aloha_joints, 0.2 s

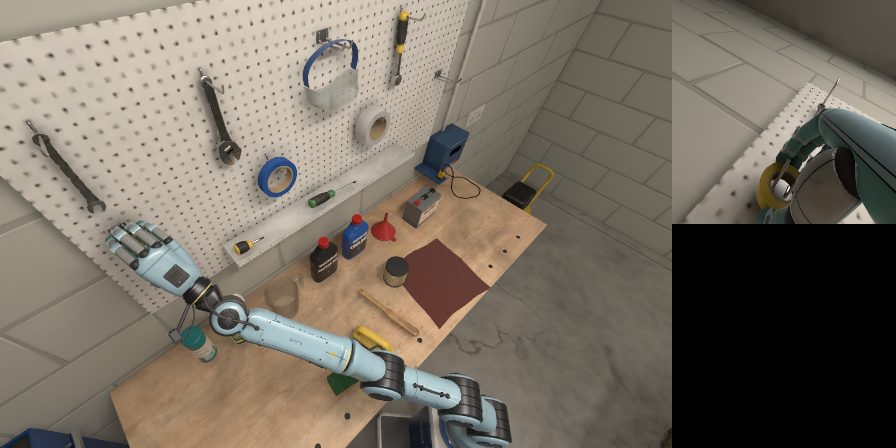R joints -83 38 19 6 -120 17 100, 427 959 589, 52 85 -4, -11 12 99, 54, tips 19 17 148, 25 89 149, 5 90 149, -15 83 145, -33 85 130. Camera 70 495 1140, 64 3 -77, 6 -100 1
[-1.455, 0.657, 0.338, 0.113, -2.092, 0.301, 1.740, 0.48, 0.019, 0.017, 0.148, 0.025, 0.089, 0.149, 0.005, 0.090, 0.149, -0.015, 0.083, 0.145, -0.033, 0.085, 0.130]

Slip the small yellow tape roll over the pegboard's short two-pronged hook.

[-1.453, 0.654, 0.361, 0.090, -2.104, 0.300, 1.749, 0.35, 0.019, 0.036, 0.145, 0.025, 0.079, 0.147, 0.006, 0.082, 0.147, -0.015, 0.083, 0.145, -0.033, 0.085, 0.130]
